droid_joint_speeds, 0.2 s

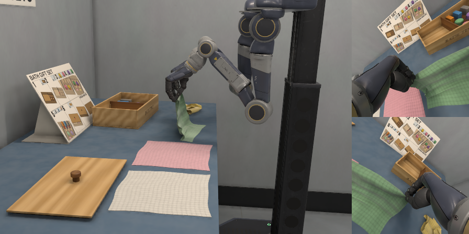R joints 31 11 -59 125 -7 -94 29, 406 -88 170, 5 7 -100, 100 1 5, 0, tips 15 36 123, 21 46 124, 6 47 125, -12 47 122, -28 49 109. L joints -4 3 -14 129 -8 -92 17, 403 119 173, 6 -7 -100, -100 -1 -6, 0, tips 13 -41 121, 21 -45 124, 3 -46 125, -12 -47 122, -28 -49 109. Torso joints 637. Base. Camera 262 1563 475, 9 -96 -26, -100 -10 2

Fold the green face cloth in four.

[0.03, 0.19, -0.22, 0.39, -0.04, -0.36, 0.19, 1.00, 0.000, 0.000, 0.000, 0.000, 0.000, 0.000, 0.000, 0.000, 0.000, 0.000, 0.000, 0.000, 0.000, 0.000, 0.000, -0.07, 0.13, -0.06, 0.35, -0.09, -0.39, 0.05, 1.00, 0.000, 0.000, 0.000, 0.000, 0.000, 0.000, 0.000, 0.000, 0.000, 0.000, 0.000, 0.000, 0.000, 0.000, 0.000, -0.004, 0.000, 0.000, 0.00]
